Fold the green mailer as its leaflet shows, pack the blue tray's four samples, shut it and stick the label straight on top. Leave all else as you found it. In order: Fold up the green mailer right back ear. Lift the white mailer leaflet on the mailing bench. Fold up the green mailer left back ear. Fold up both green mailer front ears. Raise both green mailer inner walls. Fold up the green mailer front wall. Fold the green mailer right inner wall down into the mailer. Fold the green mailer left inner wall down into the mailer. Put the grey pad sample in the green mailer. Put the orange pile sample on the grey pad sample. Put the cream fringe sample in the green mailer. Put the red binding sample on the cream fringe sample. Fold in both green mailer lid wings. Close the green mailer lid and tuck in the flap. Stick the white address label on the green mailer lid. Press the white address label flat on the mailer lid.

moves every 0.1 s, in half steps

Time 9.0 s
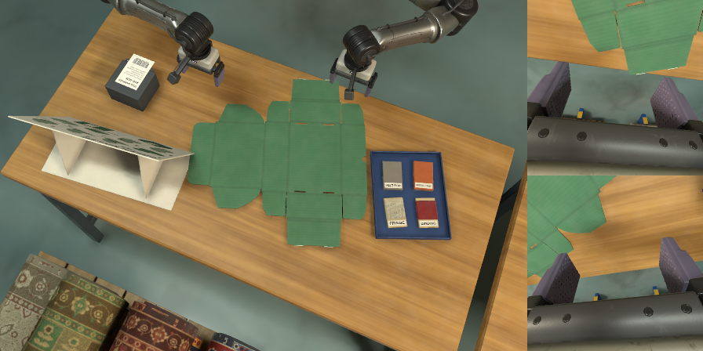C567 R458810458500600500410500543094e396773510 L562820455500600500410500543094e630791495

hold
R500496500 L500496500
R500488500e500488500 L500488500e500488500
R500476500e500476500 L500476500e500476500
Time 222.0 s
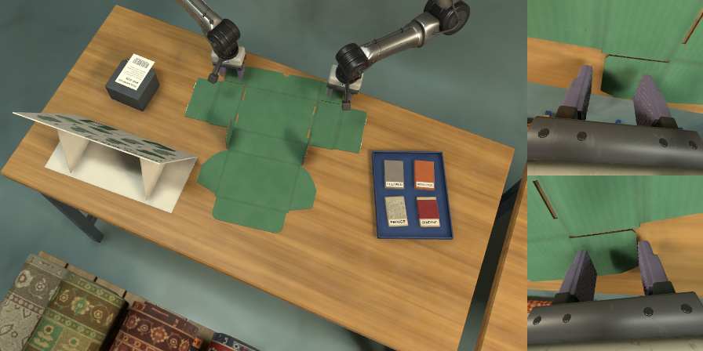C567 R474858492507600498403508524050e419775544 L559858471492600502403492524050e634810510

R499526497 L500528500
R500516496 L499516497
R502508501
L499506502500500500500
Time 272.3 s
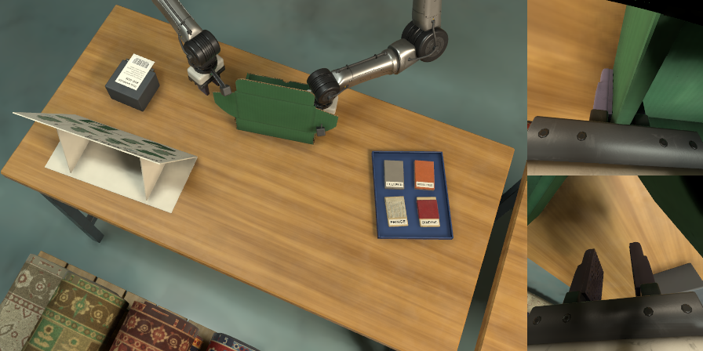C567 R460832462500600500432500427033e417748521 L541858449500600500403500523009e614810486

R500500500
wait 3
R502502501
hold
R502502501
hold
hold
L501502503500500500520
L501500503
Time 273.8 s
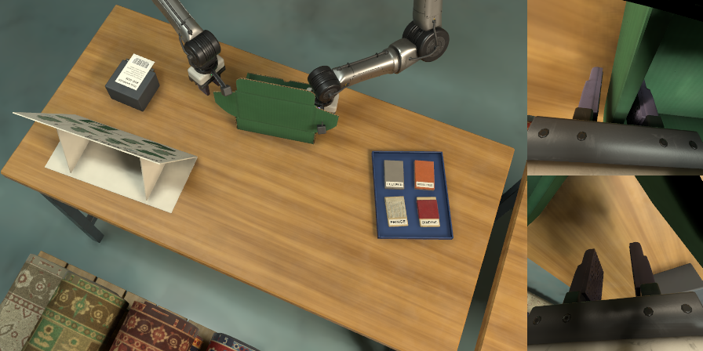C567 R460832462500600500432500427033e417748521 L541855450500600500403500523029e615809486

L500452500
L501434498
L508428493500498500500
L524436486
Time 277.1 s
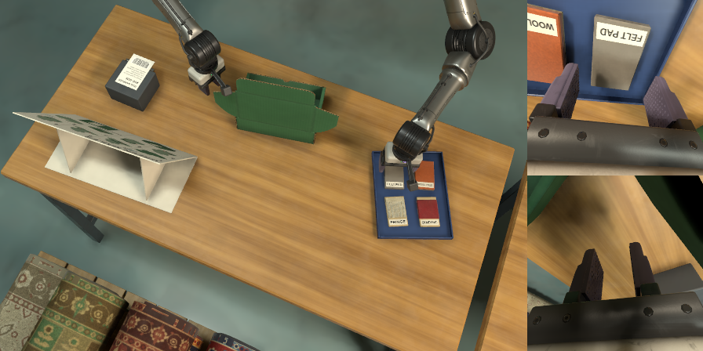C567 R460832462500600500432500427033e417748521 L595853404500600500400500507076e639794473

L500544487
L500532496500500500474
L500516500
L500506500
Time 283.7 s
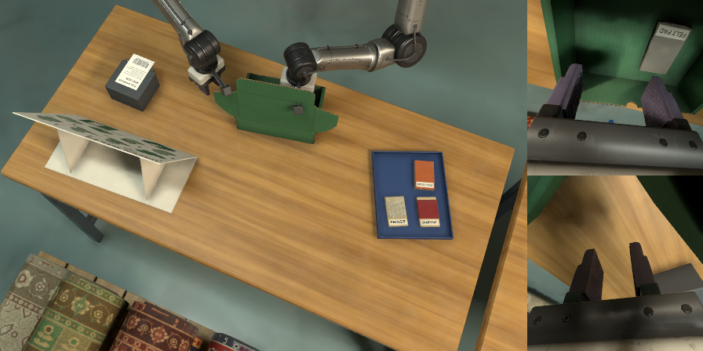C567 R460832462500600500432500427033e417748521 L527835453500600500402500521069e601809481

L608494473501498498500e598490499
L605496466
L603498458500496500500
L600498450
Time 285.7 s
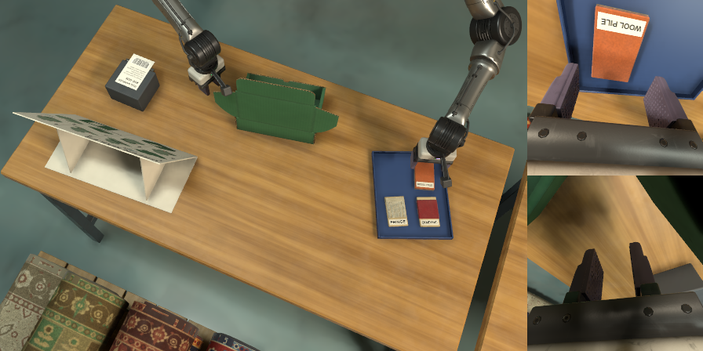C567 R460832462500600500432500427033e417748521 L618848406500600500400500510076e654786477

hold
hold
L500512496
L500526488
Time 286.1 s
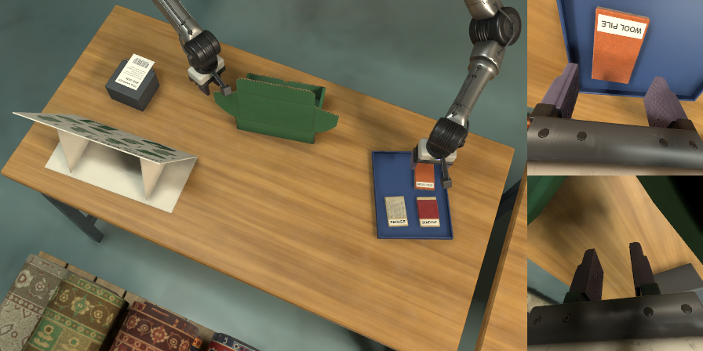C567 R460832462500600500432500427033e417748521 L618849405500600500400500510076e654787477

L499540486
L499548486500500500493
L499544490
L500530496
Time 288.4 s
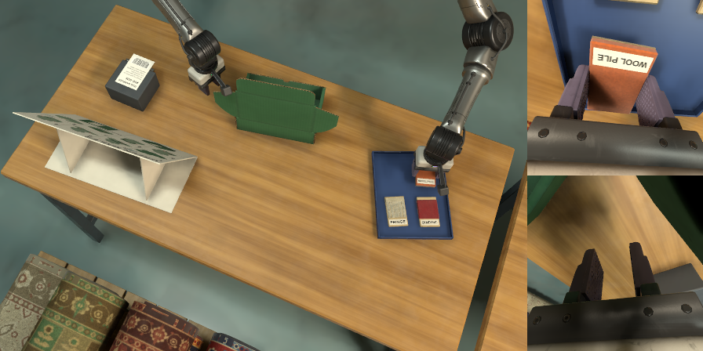C567 R460832462500600500432500427033e417748521 L617853403501600500400501510055e650789475

L470438522
L446454536502502501500
L423466549
L413472555502504501500
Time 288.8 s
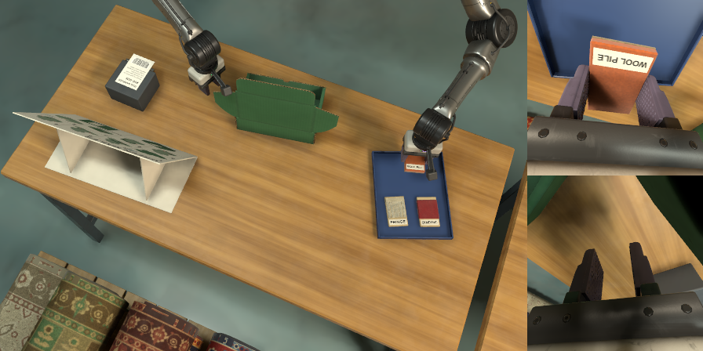C567 R460832462500600500432500427033e417748521 L605843411500600500401500511055e652788477

L411476558500504500500
L411476558500504500500
L411476558500504500500
L409476558502504501500
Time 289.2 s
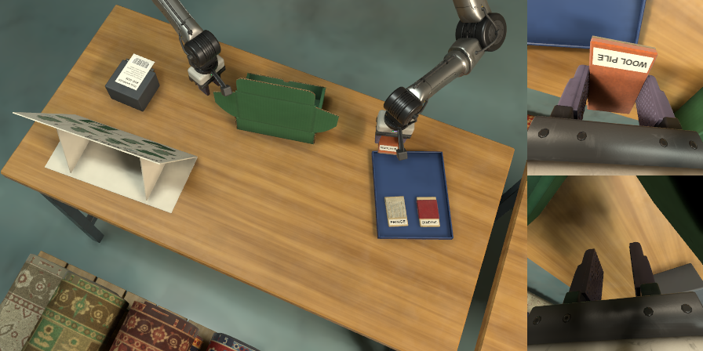C567 R460832462500600500432500427033e417748521 L587838423501600500401501514055e647793479

L409480558502504501500
L409482558500504500500
L408486559500504500500
L408490559502504501500
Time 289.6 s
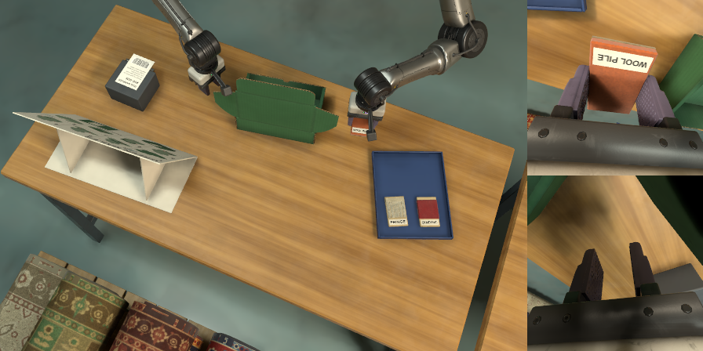C567 R460832462500600500432500427033e417748521 L568835435501600500401501517055e637799479

L408494559502504501500
L408496559500504500500
L407500554499504502500
L403500547499504502500
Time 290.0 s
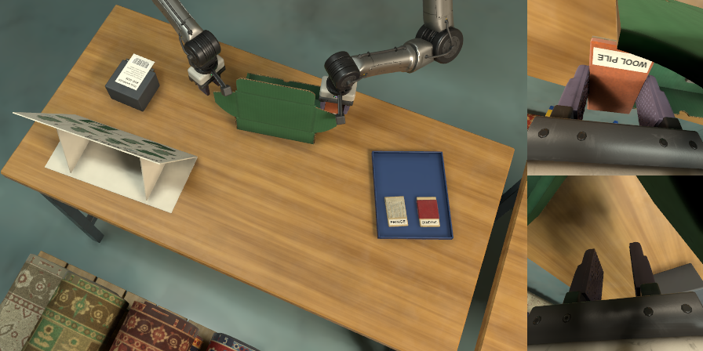C567 R460832462500600500432500427033e417748521 L548834447500600500402500519055e623805481

L401502539500504500500
L398502533
L394504527502502501500
L392504523
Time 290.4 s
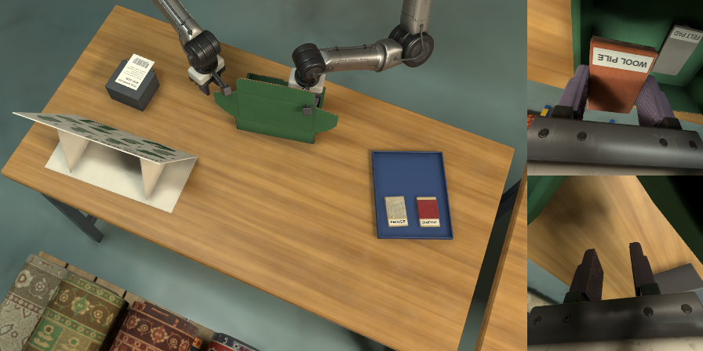C567 R460832462500600500432500427033e417748521 L527835453500600500402500521055e604809481

L394504519
L394506519499502502500
L409516516e423490499
L429532513
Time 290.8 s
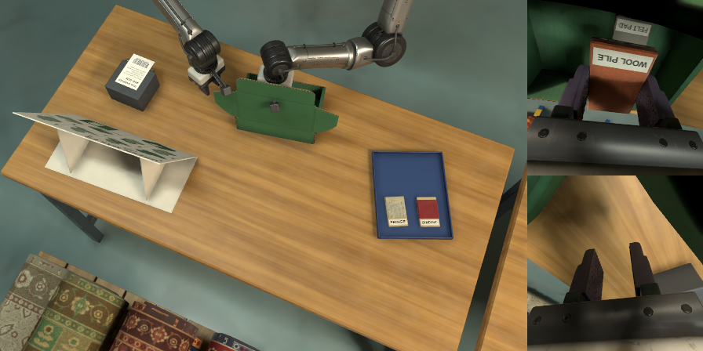C567 R460832462500600500432500427033e417748521 L506837457500600500402500522055e585808481

L460556506
L486578504500500500500
L502584501
L504574500
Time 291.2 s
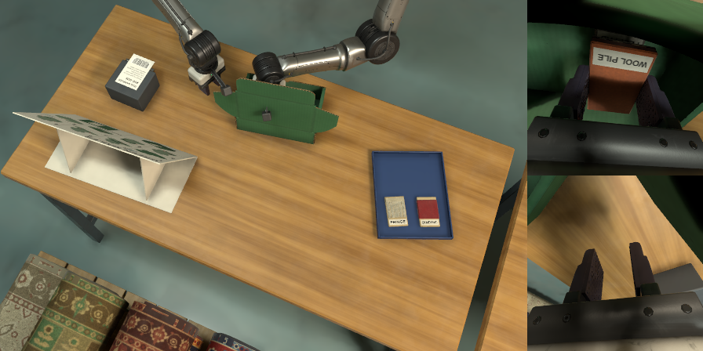C567 R460832462500600500432500427033e417748521 L503852458500600500402500522055e580808483

L503550499
L501526498
L501510498
hold
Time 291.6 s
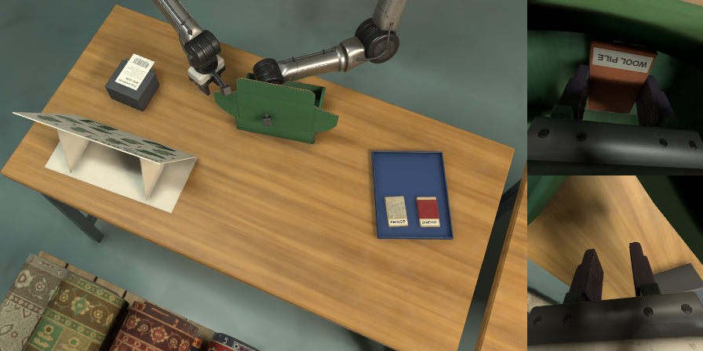C567 R460832462500600500432500427033e417748521 L503858458500600500402500522055e580808485

hold
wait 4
L503498499
hold
L500500500
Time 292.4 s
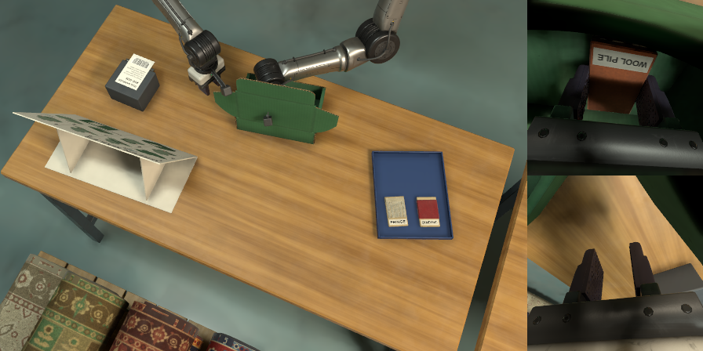C567 R460832462500600500432500427033e417748521 L504857457500600500402500522055e581809485

hold
L498500499500500500514
hold
hold
hold
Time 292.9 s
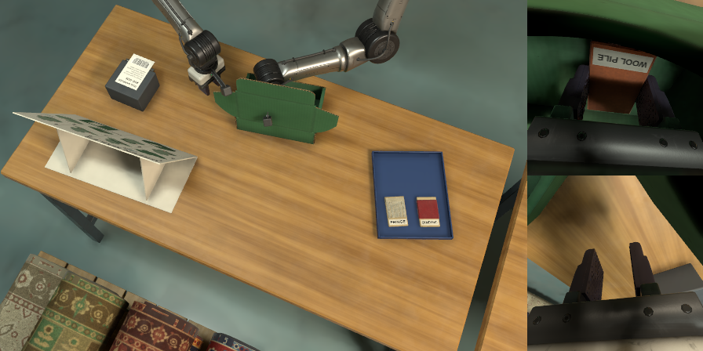C567 R460832462500600500432500427033e417748521 L503858457500600500402500522056e580808484

hold
hold
hold
hold
L500496500
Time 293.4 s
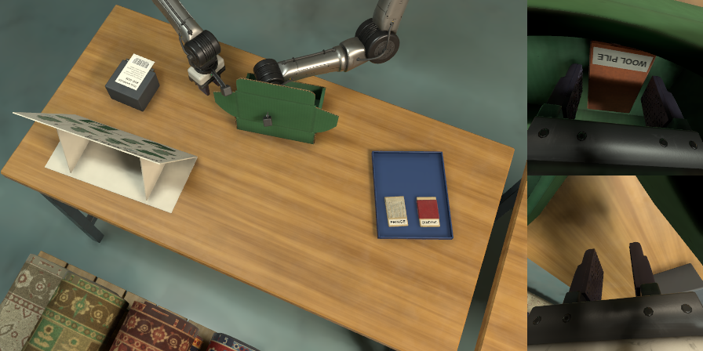C567 R460832462500600500432500427033e417748521 L503858457500600500402500522069e580808484

L502476501
L502452501
L501424498
L506410497e505492478
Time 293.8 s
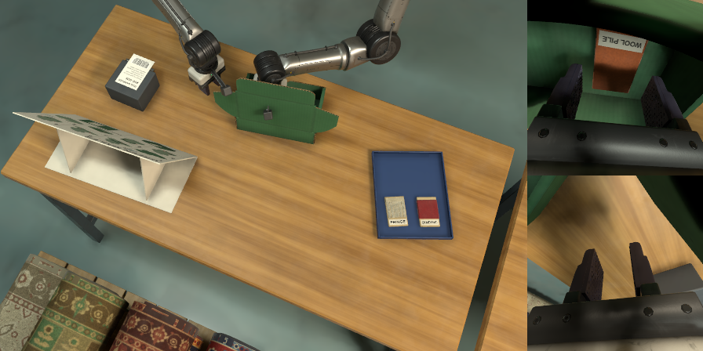C567 R460832462500600500432500427033e417748521 L504846457500600500402500522069e581808483

L533424493
L565450490
L592474486501498498500
L603486483
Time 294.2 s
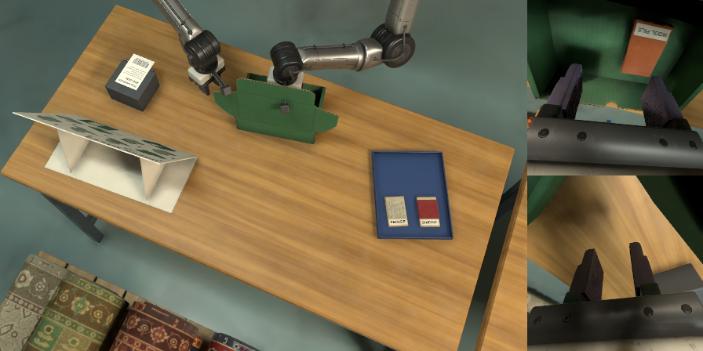C567 R460832462500600500432500427033e417748521 L518836455500600500402500521069e591808480

L606492481500496500500
L607494479500496500500
L606494476501496498500
L605494471501496498500
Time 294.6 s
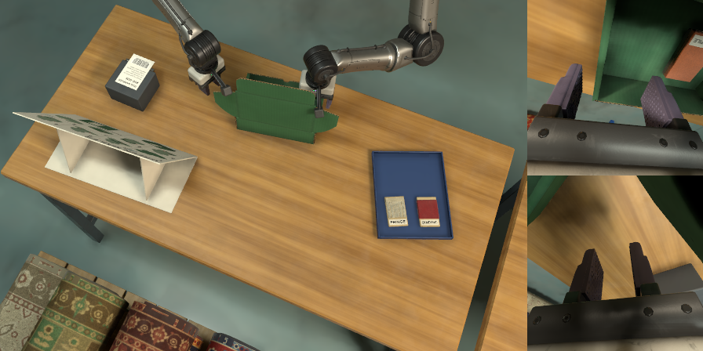C567 R460832462500600500432500427033e417748521 L540834450500600500402500519069e610808481

L602496464500494500500
L600498459500494500500
L597500453500494500500e582470492
L595502447501494498500
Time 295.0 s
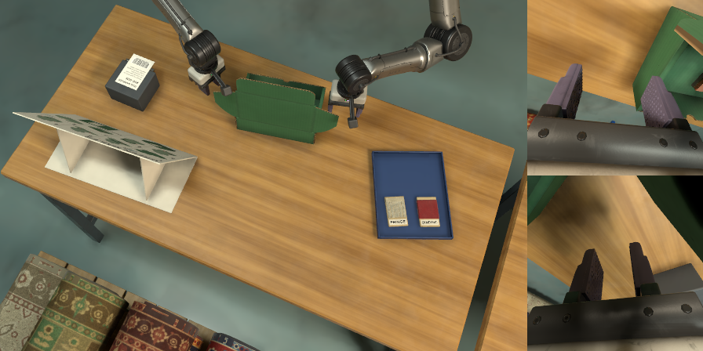C567 R460832463500600500432500427033e417748521 L560834441499600500401499515069e628804481

L590504440500492500500
L585506437500492500500
L576508432498492499500
L568512426498492499507
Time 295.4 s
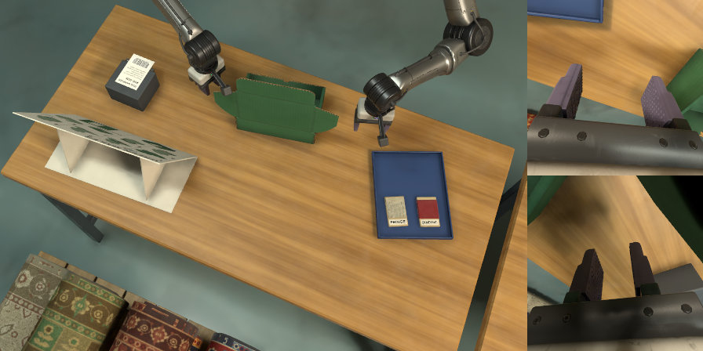C567 R460832462500600500432500427033e417748521 L577836428500600500400500509069e640797479

L556516419500492500500
L546520411500492500500
L537522404500492500500
L531526401498492499500
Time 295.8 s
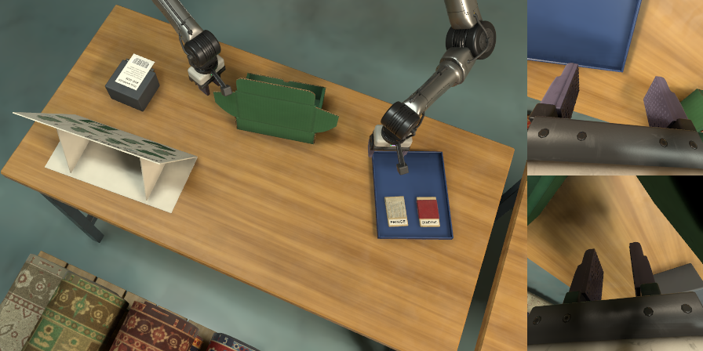C567 R460832462500600500432500427033e417748521 L587840409499600501400499503076e640794473

L528528399498492499500
L526528398498492499500
L524526397498492499500
L523526403498492499500
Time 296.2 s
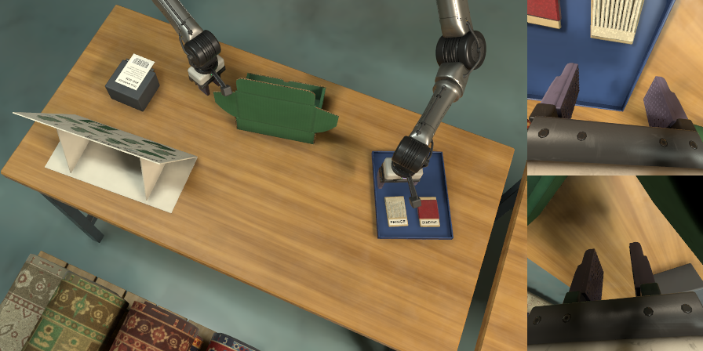C567 R460832462500600500432500427033e417748521 L592846388500600500400500497076e631791462

L518520425
L512514449500496500500
L506506476
L500502491498500499500
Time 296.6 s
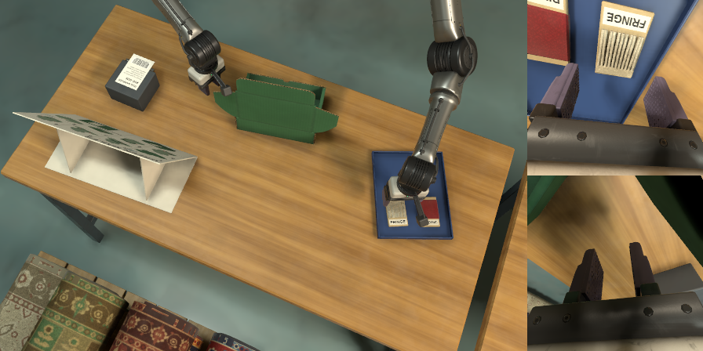C567 R460832462500600500432500427033e417748521 L595848379500600501400500495076e623787454

hold
hold
L499512493
L499526486
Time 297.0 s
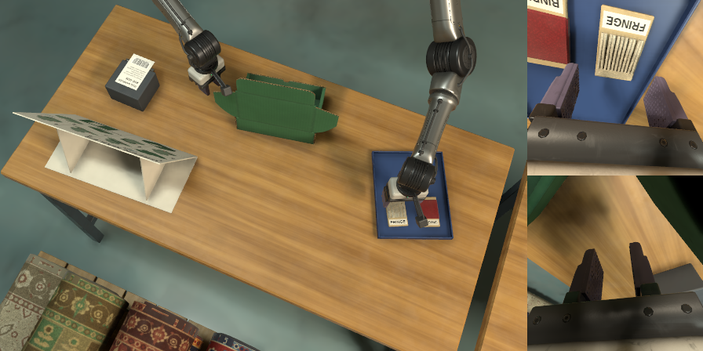C567 R460832462500600500432500427033e417748521 L595849378500600500400500495076e622787454

L496540477
L496548475500502500493
L498544483
L498532495
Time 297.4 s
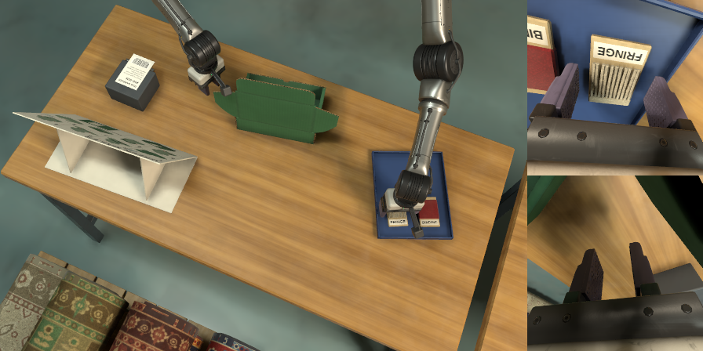C567 R460832462500600500432500427033e417748521 L594859374500600500400500496075e612784449

L500518500
hold
hold
L502498501500500500480
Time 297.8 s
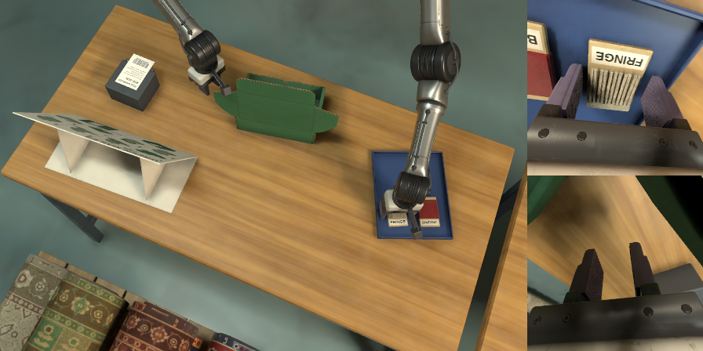C567 R460832462500600500432500427033e417748521 L594860374500600500400500496065e610784448

L502500501
L500502500
hold
L500502500
L500502500500500500493
L500502500500500500504
